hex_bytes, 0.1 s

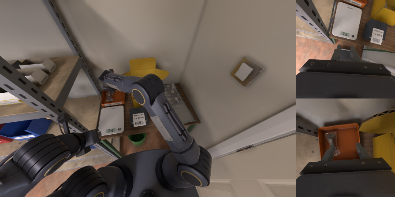R -252 546 531, -12 89 45, 99 5 16, 66. L -236 444 152, -3 87 49, 95 -13 29, 28. Base. Head -11 50. Camera 1525, 0 77 64, 100 0 0

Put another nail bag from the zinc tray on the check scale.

8328FC7547BC7F98CE670800800800800800800BF9800800800800800
